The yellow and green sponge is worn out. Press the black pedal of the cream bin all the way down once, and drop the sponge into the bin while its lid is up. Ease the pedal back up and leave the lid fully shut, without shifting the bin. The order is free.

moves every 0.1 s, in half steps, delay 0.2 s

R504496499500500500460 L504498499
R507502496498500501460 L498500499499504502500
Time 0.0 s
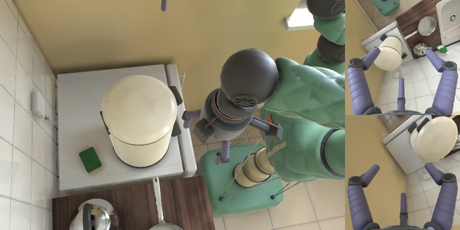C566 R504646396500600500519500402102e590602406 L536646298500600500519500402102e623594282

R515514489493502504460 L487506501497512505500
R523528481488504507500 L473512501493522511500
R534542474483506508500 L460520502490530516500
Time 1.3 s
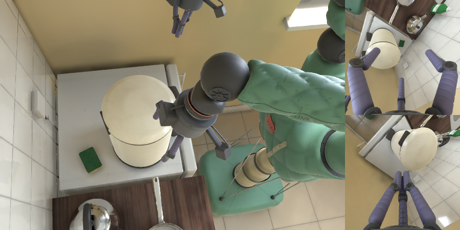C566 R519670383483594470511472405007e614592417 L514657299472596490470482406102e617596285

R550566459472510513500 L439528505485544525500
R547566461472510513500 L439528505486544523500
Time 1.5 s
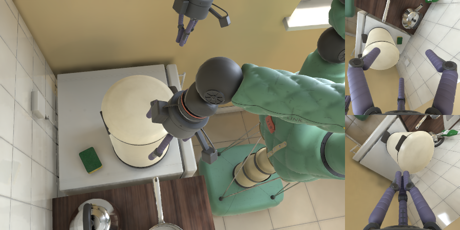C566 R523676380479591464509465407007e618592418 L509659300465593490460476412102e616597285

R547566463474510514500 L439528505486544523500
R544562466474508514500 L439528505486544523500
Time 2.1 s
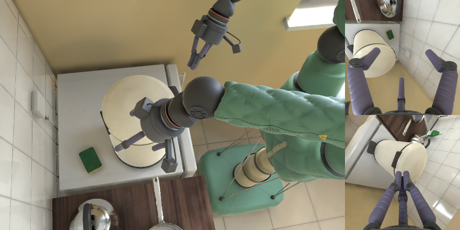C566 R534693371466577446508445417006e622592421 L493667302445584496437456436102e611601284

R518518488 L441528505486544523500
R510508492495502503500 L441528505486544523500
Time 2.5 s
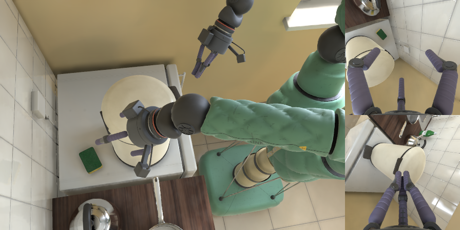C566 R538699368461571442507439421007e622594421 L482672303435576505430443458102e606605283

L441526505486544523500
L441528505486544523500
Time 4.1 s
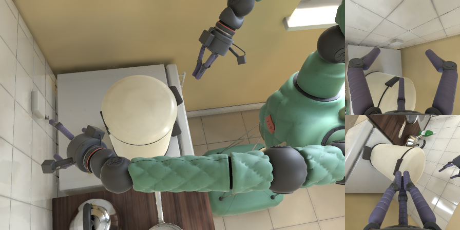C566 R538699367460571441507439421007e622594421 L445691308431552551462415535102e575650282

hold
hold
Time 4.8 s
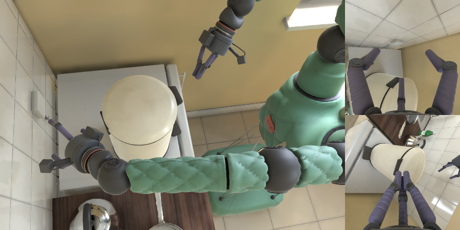C566 R538699367460571441507439421007e622594421 L445691308432552552463415537102e574653283

hold
L508496500
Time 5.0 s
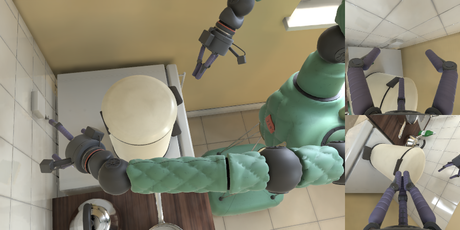C566 R538699367460571441507439421007e622594421 L445691308432552551463415537102e574652283

hold
L506496500
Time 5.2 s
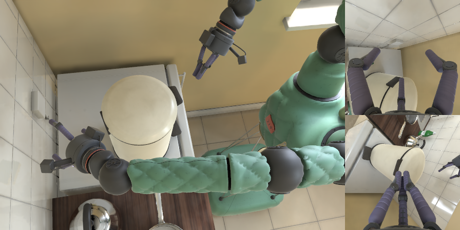C566 R538699367460571441507439421007e623594421 L445691308432552551463415537102e575651282

hold
R504498499 L506498500
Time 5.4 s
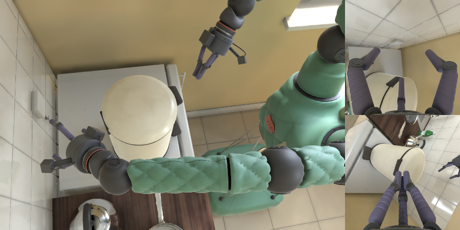C566 R538699367460571441507439421006e623594421 L446691308432552552463415537102e575651282

R504504499e489506501 L506504500e495518503
R504514499e489516501 L506514500e495528503
R502524499e489528501 L504524499e495540503
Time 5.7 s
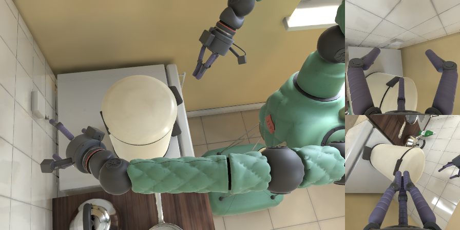C566 R538699367460571441507439421006e623594421 L446691308432552552463415537102e575651282

R502536499e492540500 L504534499e495550503
R502542499e492548500 L505542497e495558503
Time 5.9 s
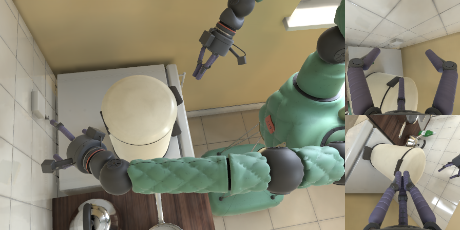C566 R538700367460571441507439421007e622594421 L446692308432552552463415537102e575651282

R504552499e490556499 L507552498e498564501
R504560499e488562499 L506560500e496570501
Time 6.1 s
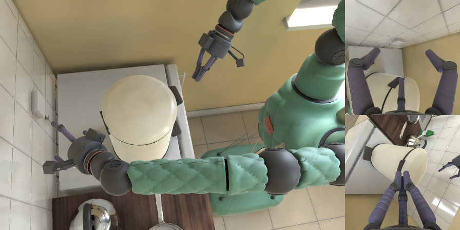C566 R538704367460571441507439421007e622597421 L446695308432552552463415537102e575654282

R502564499e486564498 L504562499e496570501
R502556499e488558499 L504554499e495566503
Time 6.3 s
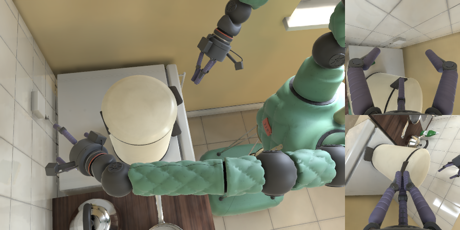C566 R538708367460571441507439421007e622601421 L446700308432552552463415537102e575658282

R502550499e492554500 L504550499e496564501
R502548499e492552500 L506548500e498562501
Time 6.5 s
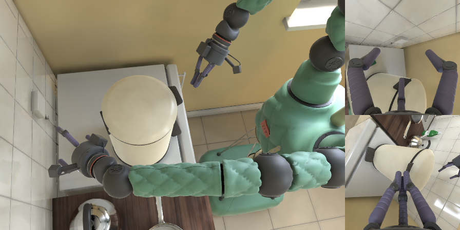C566 R538714367460571441507439421006e621606421 L446706308432552552463415537102e575663282

R504550499e492556500 L506550500e497564503
R504552499e492556500 L506552500e497566503
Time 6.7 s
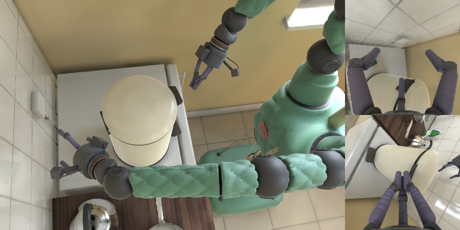C566 R538718367460571441507439421007e621611421 L446710308432552552463415537102e575668282

R502554499e494560500 L504554499e495568503
R502552499e494558498 L504552499e495568503
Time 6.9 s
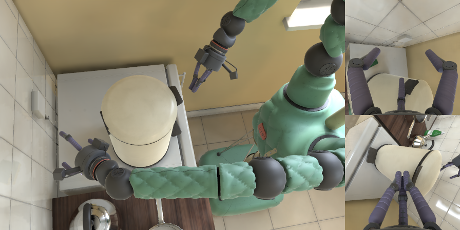C566 R538723367460571441507439421007e621615421 L446714308432552552463415537102e575672282

R502550499e494556498 L504548499e497566503
R504552499e492556500 L504550499e498566501
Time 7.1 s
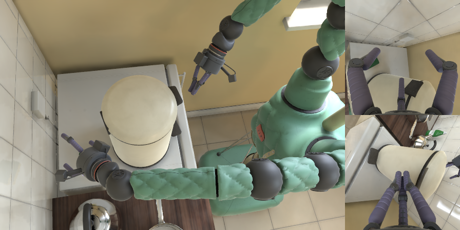C566 R538727367460571441507439421007e621620421 L446719308432552552463415537102e575676282

R502552499e492556500 L506550500e498564501
R502552499e494558500 L506552500e497566503
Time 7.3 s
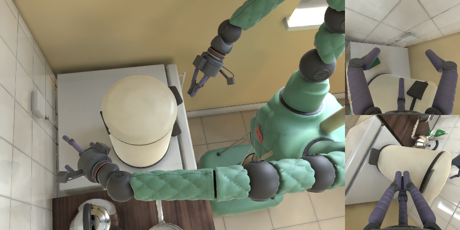C566 R538732367460571441507439421007e621624421 L446723308432552552463415537102e575681282

R502552499e496560499 L504552499e498568501
R502554499e494560498 L504554499e495568503
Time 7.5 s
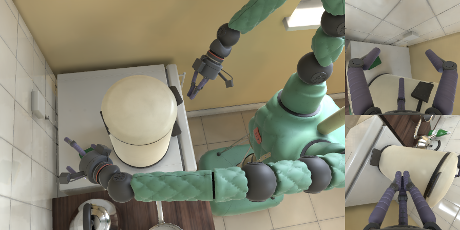C566 R538736367460571441507439421007e621629421 L446728308432552552463415537102e575686282

R502550499e494556498 L504550499e495564503
R504548499e492552500 L504548499e498560501
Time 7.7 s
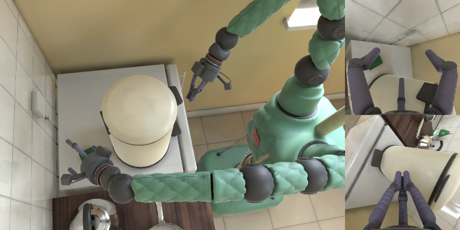C566 R538741367460571441507439421007e621633421 L446732308432552552463415537102e575690282

R502546501e492550500 L504546499e498560501
R502546501e494550500 L504546499e498560501
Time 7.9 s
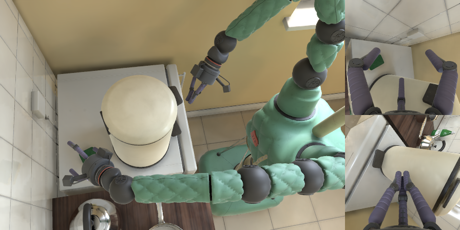C566 R538745367460571441507439421007e621638421 L446737308432552552463415537102e575695282

R502546499e492550500 L504546499e498560501
R502544499e494550500 L504544499e498558501
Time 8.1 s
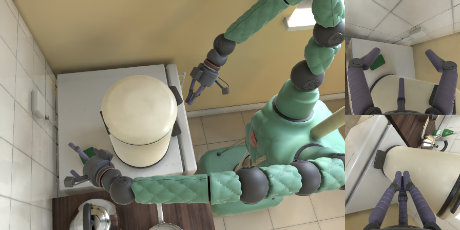C566 R538749367460571441507439421007e621642421 L446741308432552552463415537102e575699282

R502544499e494550500 L504544499e498558501
R502542499e496550501 L506542500e498558501
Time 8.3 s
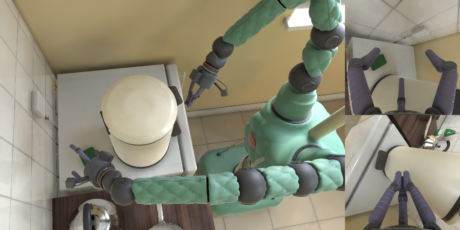C566 R538753367460571441507439421007e621646421 L446745308432552552463415537102e575703282

R502546499e496554501 L504546499e498562501
R502552499e494556500 L504550499e498564501
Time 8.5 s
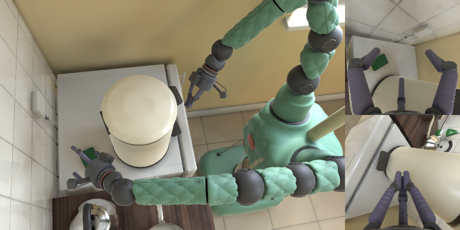C566 R538757367460571441507439421007e621650421 L446749308432552552463415537102e575707282

R504550499e494554500 L504550499e497564503
R502550501e494554500 L504550499e498564501
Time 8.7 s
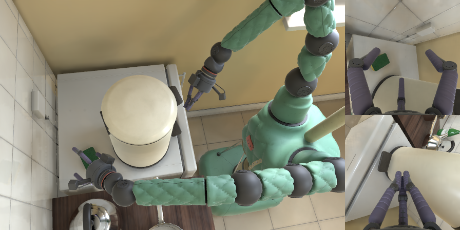C566 R538761367460571441507439421007e621654421 L446753308432552552463415537102e575711282

R502548501e494554500 L504548499e498562501
R502550499e494554500 L504548499e498562501
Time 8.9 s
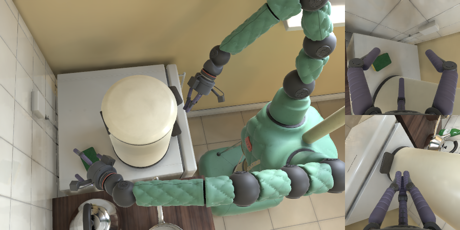C566 R538765367460571441507439421007e621658421 L446757308432552552463415537102e575715282

R502548499e494554498 L504548499e498562501
R502544499e498552499 L504544499e498560501
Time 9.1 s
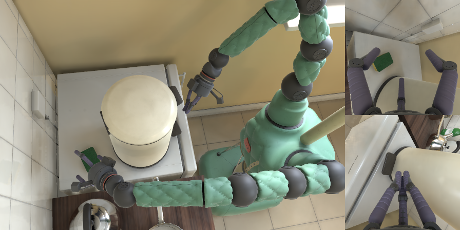C566 R538770367460571441507439421007e621663421 L446762308432552552463415537102e575720282

R502536499e502548501 L504536499e497556503
R502526499e502538501 L504524499e497546503
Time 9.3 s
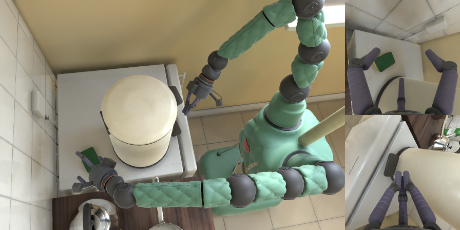C566 R538774367460571441507439421007e621667421 L446766308432552552463415537102e575724282

R502514499e498524499 L504514499e499534504
hold
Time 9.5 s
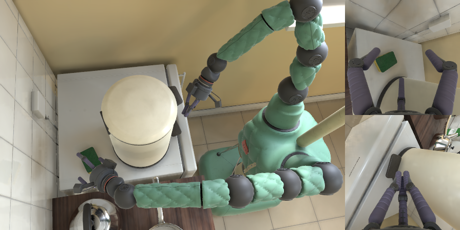C566 R538777367460571441507439421007e622671421 L446769308432552552463415537102e575728282

hold
hold
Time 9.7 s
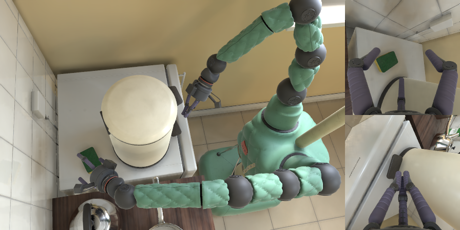C566 R538778367460570441507439421007e622673421 L446770308432552551463415537102e575730282

hold
L502510507
R502500501 L499522512502500501500
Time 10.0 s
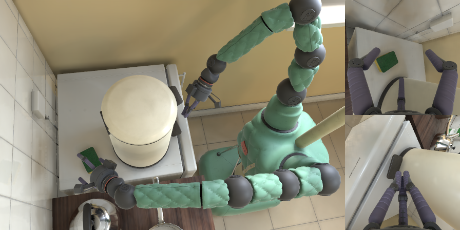C566 R538779367460571441507439421007e622674421 L446770308432552551463415537102e575731282

R495506497 L496540522504498501500
R486514492 L493554527
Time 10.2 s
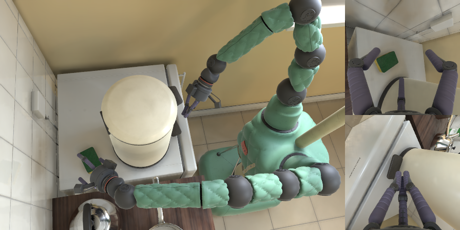C566 R538779367460571441507439421007e622674421 L446771308432552552463415537102e575731282

R472522487 L490562530503498503500
R465528483 L489570532503498503500
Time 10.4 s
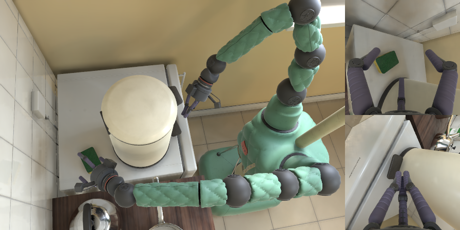C566 R538779367460571441507439421007e622674421 L445775310431551552463414536102e574733283

R463532482 L490572530503498503500
R465528483 L492574529503498503500
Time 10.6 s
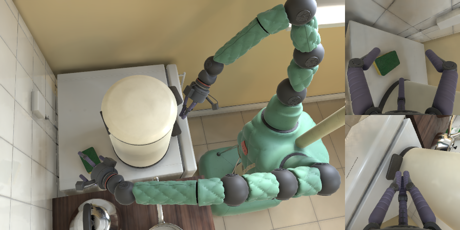C566 R535781366460571441507439421007e619675420 L444780312431550552463414535102e573736284

R473524485 L494568521
R478520488 L498564514
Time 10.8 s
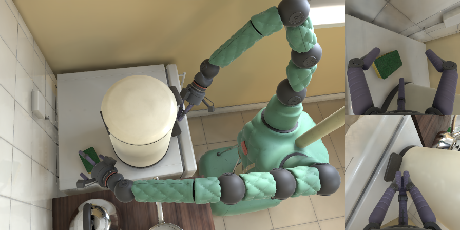C566 R532784364461571441507439421007e614677420 L443787315430549552464413534102e572740286

R487522493 L500554506
R495526495 L503546503
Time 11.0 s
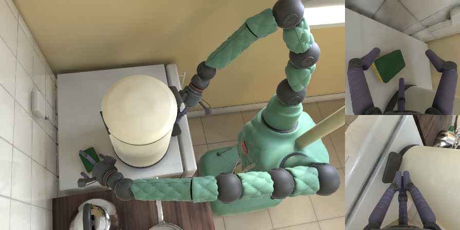C566 R529786363461571441507439421006e611678419 L442793317430549552464413533102e571745287

R499528498 L504534501
R502528499 L504522501500500500460
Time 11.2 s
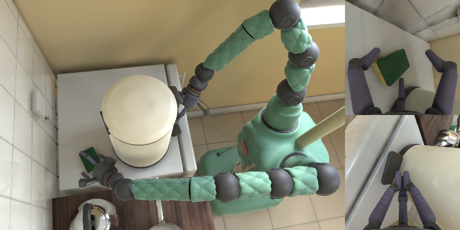C566 R528788363461571441507439421006e608680419 L441797318430549552464413533102e570749288

R502522501 L504510499500500500460
R502518499 L506502500500500500460
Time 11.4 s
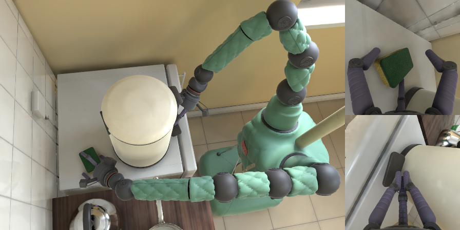C566 R528791363461571441507439421006e606681419 L441801318430549552464413533102e570752289

R502516499 L506498500
R502516499 L506496500500500500460
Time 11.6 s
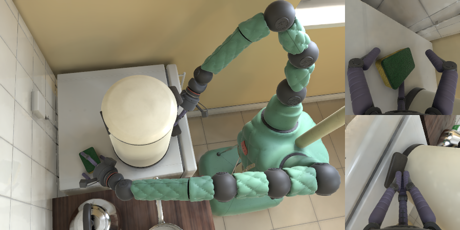C566 R528793363460571441507439421006e605682419 L441802318430549552464413533101e570754290

R502516499 L506496500500500500470
R500520500
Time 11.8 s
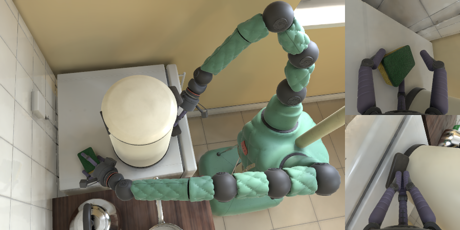C566 R528794363460570441507439421006e604683419 L441802318430549552464413533074e570754289

R499524498
R499526498
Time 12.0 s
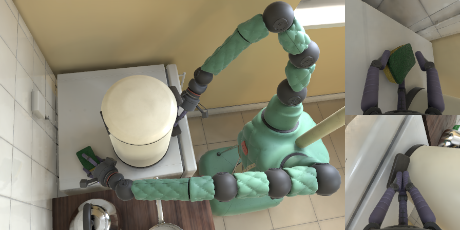C566 R529795363460570441507438422005e604684419 L441801318430549552464413533062e570754290

R499528498
R499528498
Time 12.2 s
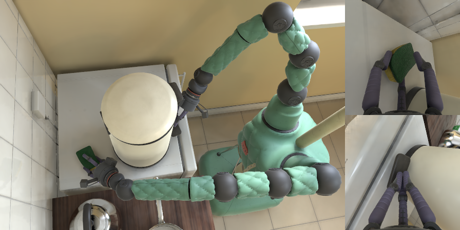C566 R529796363460570441508438422005e603684419 L442801318430549552464413533056e570754290

R499528498 L504486499
R499526498 L507472496
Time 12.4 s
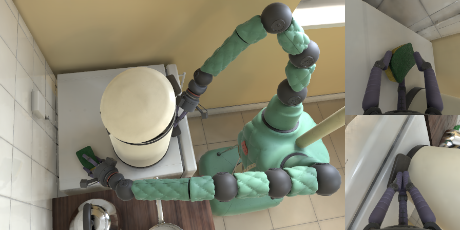C566 R529797363460570441508438422005e603685419 L442801318430549552464413533055e570755290

R499522498 L508446492
R499518498 L512426487
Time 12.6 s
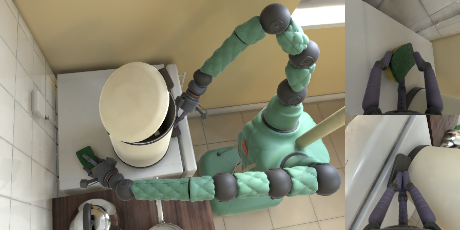C566 R529799363460570441508438422005e602686419 L442801318430549552464413533055e570754290

R499516498 L516404479
R499514498 L520390472
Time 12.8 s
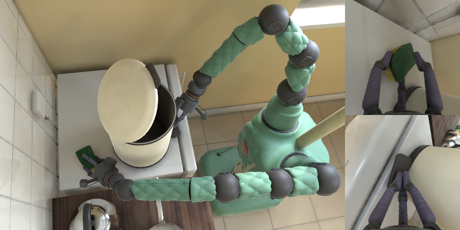C566 R529800363461570441508438422005e601687419 L442797317430549552464413533055e570750288

R499512498 L521388468
R499512498 L521398468
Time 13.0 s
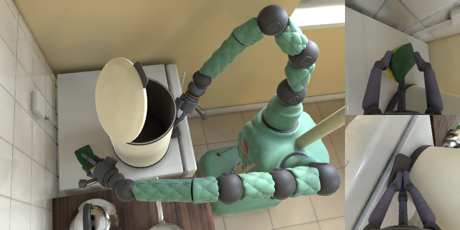C566 R529801363461570441507438422005e601688419 L443789315430548552464413533055e571744287

R498510499 L518412472500500500500
R498510499 L514428477
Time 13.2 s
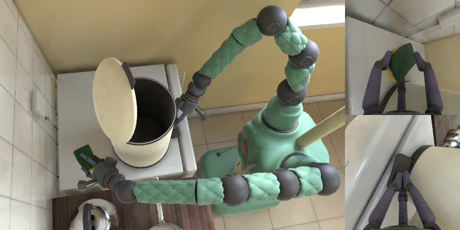C566 R528802363461570441507438422005e600688418 L444780313430548552464413533055e573736284

L510454484
L504476491
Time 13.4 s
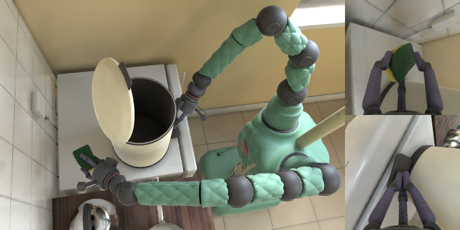C566 R528802363460570441508438422005e600689418 L446773311429548552464413533055e575731283

hold
hold
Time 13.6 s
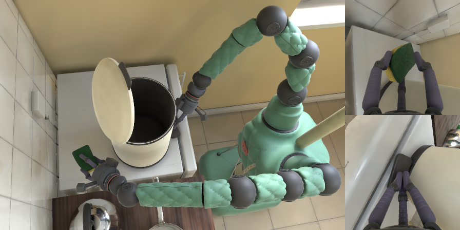C566 R528802363460570441508438422005e600689419 L447769309430548552464413533055e576728282

L502496501
hold
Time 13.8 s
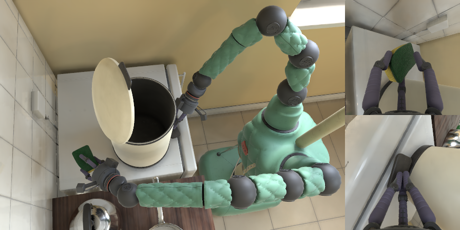C566 R528802363461570441508438422005e600689419 L446769309430548552464413533055e576728282

R499510498 L507490496
L520478487500498500500
L537460470498496499500
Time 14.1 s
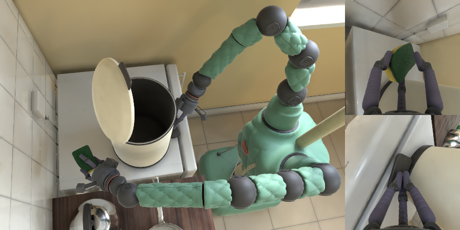C566 R528802363461570440508438422005e600689419 L446769309430548552464413533055e576728282

L557442457496494499500
L570426446496494499500
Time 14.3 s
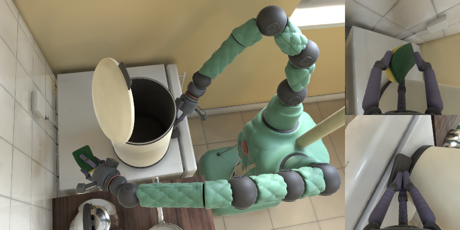C566 R528802363461570440508438422005e600689419 L447768308429548552464413533055e577726281

L580416438496494501500
L587412436494494498500
